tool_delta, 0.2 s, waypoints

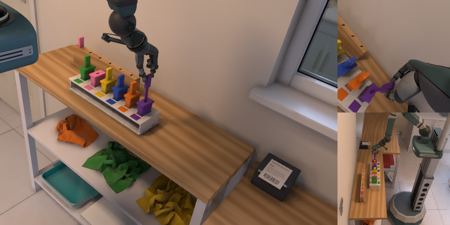R 8 529 941, 15 98 -9, 61 -3 79, 14, tips 14 27 124, 16 66 125, 6 45 63. Camera 737, 9 58 81, 99 -15 0

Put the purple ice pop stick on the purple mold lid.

R497499483500500500504t500498500i500503500m500500502
